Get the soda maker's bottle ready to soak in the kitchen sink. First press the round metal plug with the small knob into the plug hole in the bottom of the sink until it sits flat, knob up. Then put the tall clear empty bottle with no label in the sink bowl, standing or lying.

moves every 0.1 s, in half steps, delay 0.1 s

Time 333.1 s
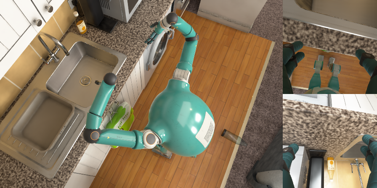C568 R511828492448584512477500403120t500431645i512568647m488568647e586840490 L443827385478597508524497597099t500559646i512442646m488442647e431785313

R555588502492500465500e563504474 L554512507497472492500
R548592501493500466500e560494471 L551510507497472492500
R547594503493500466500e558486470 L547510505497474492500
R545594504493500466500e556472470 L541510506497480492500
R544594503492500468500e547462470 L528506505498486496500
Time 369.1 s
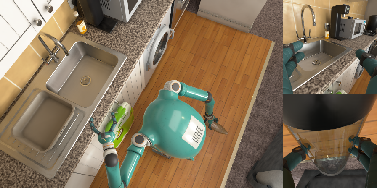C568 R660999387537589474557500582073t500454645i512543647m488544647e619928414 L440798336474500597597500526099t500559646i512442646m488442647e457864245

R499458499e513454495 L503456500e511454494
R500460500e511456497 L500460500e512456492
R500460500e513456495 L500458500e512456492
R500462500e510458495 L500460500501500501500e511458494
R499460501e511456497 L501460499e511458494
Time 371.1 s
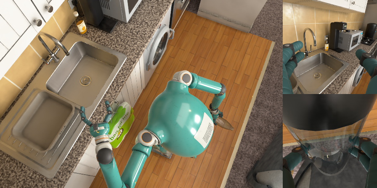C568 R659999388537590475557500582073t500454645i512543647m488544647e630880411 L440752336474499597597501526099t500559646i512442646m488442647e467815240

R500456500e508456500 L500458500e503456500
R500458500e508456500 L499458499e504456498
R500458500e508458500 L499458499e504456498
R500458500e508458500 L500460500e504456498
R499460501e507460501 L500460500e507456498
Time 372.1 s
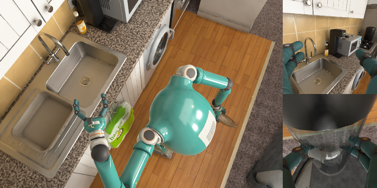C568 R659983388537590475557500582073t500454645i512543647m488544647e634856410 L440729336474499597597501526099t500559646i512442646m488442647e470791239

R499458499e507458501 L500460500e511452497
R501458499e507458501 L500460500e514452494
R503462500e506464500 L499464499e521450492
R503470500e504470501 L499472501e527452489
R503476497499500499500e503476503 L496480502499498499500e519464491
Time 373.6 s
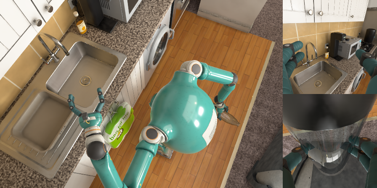C568 R657969390535590474560499580073t500453645i512543647m488544647e638842413 L439718336474500596596500526099t500559646i512442646m488442647e476774236

R440480559515522511500
R432474567516524512500
R428474572516526512500
R425474572516526512500
R428474572516526512500
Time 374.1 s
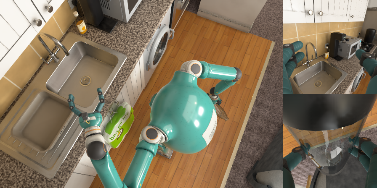C568 R638962408520596482577496564073t500453645i512543647m488544647e641833416 L439718336474500596596500526099t500559646i512442646m488442647e477774236

R426474571516526512500
R426472571516526512500
R425470569515528511500
R424468566513530509500
R423464565513530509500
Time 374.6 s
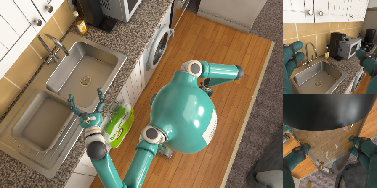C568 R618955428507599492591497541073t500453645i512543647m488544647e642830416 L439718336474500596596500526099t500559646i512442646m488442647e477774236

R423462565512530508500
R423460562509530505500
R421456561507532504500
R424454558506532505500
R423452556504532504500e487530505
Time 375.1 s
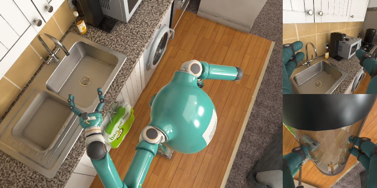C568 R596943446501600500599499511073t500453645i512543647m488544647e641833416 L439718336474500596596500526099t500559646i512442646m488442647e476774236

R423448554501534501500
R421446552501534501500
R422442548499532501500
R422440545496532502500
R424436541494532503500
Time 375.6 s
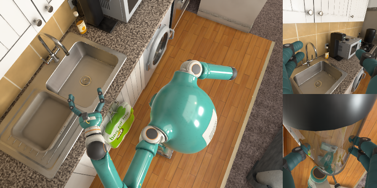C568 R575928460499600499598500479073t500453645i512543647m488544647e635843424 L439718336474500596596500526099t500559646i512442646m488442647e476774236

R425430534493530504500
R427426528492528506500
R429424524488526508500e461530548
R430420517486524509500
R432416511485522510500
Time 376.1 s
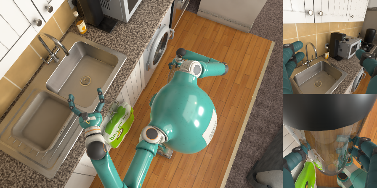C568 R554907467492599491589503454073t500453645i512543647m488544647e625851438 L439717336474500596596500526099t500559646i512442646m488442647e477774236

R438414505485520513500e475492562
R439412501484518515500e487466570
R440412494479516516500e485466563
R443410491479514519500e479484546
R446412488479512519500e480480542
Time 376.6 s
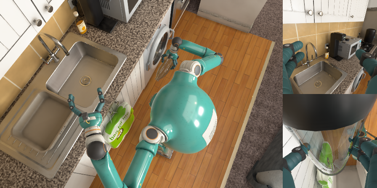C568 R537883466476594478579506439073t500453645i512543647m488544647e619846454 L439718336474500596596500526099t500559646i512442646m488442647e476774236

R446410488481512518500e485470546
R446410488481514518500e476480540
R446410488478514518500e470496535
R446410488479514519500
R446412488479514519500
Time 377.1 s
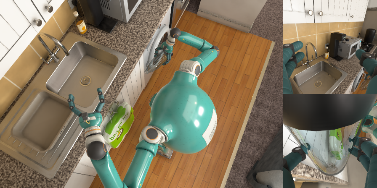C568 R522858463457583466569506428073t500453645i512543647m488544647e612842465 L439718336474500596596500526099t500559646i512442646m488442647e477774236

R446410488479512519500
R446410488479512519500
R447412486481514518500
R447414486481514518500
R450420489482512516500
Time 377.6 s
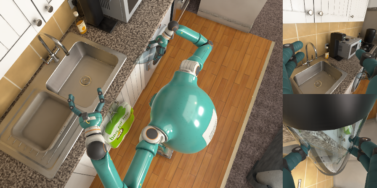C568 R506833459439567459558503419073t500453645i512543647m488544647e601838475 L439718336474500596596500526099t500559646i512442646m488442647e477774236

R457430490484510515500
R469448493488508513500
R480468495492504509500
R491484497
hold
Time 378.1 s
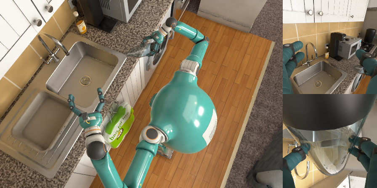C568 R498820457431557456553499415073t500453645i512543647m488544647e596834479 L439718336474500596596500526099t500559646i512442646m488442647e477774236

hold
hold
R480500498500504500500
R456498497500508500500
R429494497501512501500
R411494496500516500500e450450536
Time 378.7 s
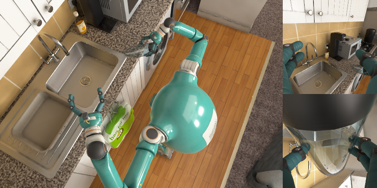C568 R492820457429557459550499413073t500453645i512543647m488544647e592829483 L439718336474500596596500526099t500559646i512442646m488442647e477774236

R399494496500518500500
R395494495500518500500
R402498496501518499500
R414500499500520497500e427442520
R417502501501522496500e407496515
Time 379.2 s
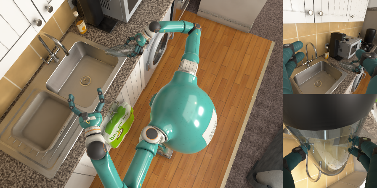C568 R465819456425559471535499406073t500453645i512543647m488544647e574810492 L439718336474500596596500526099t500559646i512442646m488442647e477774236

R411506502501524493500e381530507
R405508502500526489500e374528500
R400512502500530486500e368514489
R400514502502532483500
R402516502504532481500
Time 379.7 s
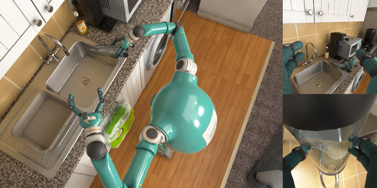C568 R439822457426567490511497401073t500453645i512543647m488544647e540815490 L439718336473500596596500527099t500559646i512442646m488442647e477774236

R408524502501532482500
R412534503499532480500
R415548503499532477500
R422564501499530477500
R432578500499528480500
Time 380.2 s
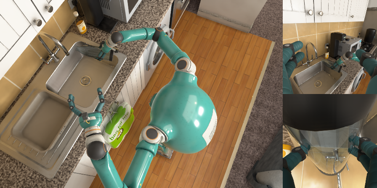C568 R415832459441580510481498402073t500453645i512543647m488544647e511814477 L439718336473500596596500527099t500559646i512442646m488442647e477774236

R448584498497524483500
R463580498497518486500
R477562498498512490500
R489540498498506493500
R496518499
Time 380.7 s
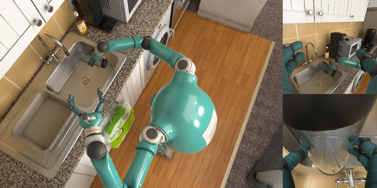C568 R404852458455588517464500407073t500453645i512543647m488544647e500818467 L439718336474500596596500526099t500559646i512442646m488442647e477774236

hold
R500500500
hold
R499500499
Re502482507
Re503466514
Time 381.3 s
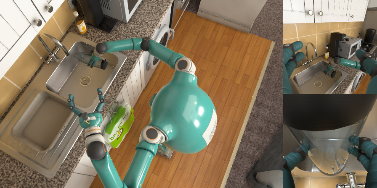C568 R404854458456588517464500407073t500453645i512543647m488544647e500817468 L439718336474500596596500526099t500559646i512442646m488442647e477774236

R501498501500502500500e505464513
Re505464510
Re502468507
hold
hold
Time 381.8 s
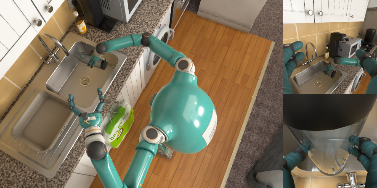C568 R404854458456588518463500407073t500453645i512543647m488544647e501809470 L439718336474500596596500526099t500559646i512442646m488442647e476774236

hold
R500518500
R501542499
R500564497
R499572499
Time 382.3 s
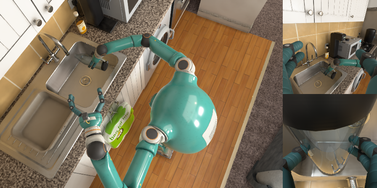C568 R404862458456588517463500407073t500453645i512543647m488544647e501813469 L439718336474500596596500526099t500559646i512442646m488442647e476774236

R500578497500498500500
R500574497
R500560500
R501542499
R501520499
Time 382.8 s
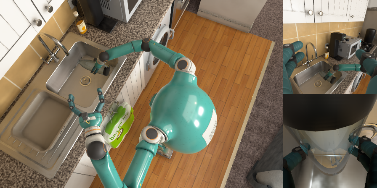C568 R404879458456588517464500407073t500453645i512543647m488544647e502822467 L439718336474500596596500526099t500559646i512442646m488442647e476774236

R500506500
hold
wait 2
R500502500
R500506500
R501510499
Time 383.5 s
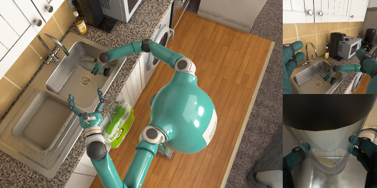C568 R404881458456588517464500407073t500453645i512543647m488544647e502823467 L439718336474500596596500526099t500559646i512442646m488442647e476774236

R501508499
R500508500
R500508500
R500508500
R500508500
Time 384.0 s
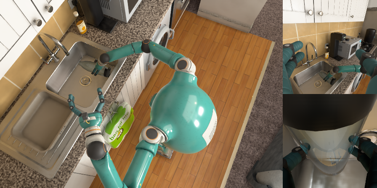C568 R404884458456588517464500407073t500453645i512543647m488544647e502824467 L439718336474500596596500526099t500559646i512442646m488442647e476774236

R500508500
R500508500
R500508500
R501508501
R501508501
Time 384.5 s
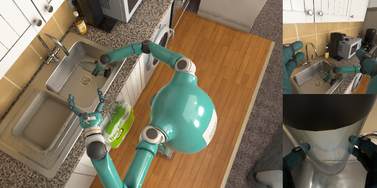C568 R404886458456588517464500407073t500453645i512543647m488544647e502826466 L439718336474500596596500526099t500559646i512442646m488442647e476774236

R500508500
R500498500
hold
hold
R500500500
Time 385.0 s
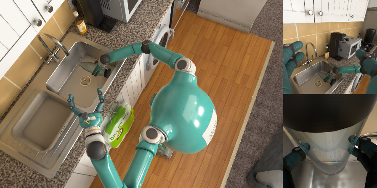C568 R404886458456588517464500407073t500453645i512543647m488544647e502826466 L439718336474500596596500526099t500559646i512442646m488442647e476774236

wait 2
Rt500512499i500491499m500490499
Rt500501500i500499500m500499500
Rt500499500i500501500m500501500
Rt500498500i500503500m500503500
Rt500497500i500504500m500504500
Rt500494500i500509500m500508500
Rt500490500i500511500m500510500
Rt500493500
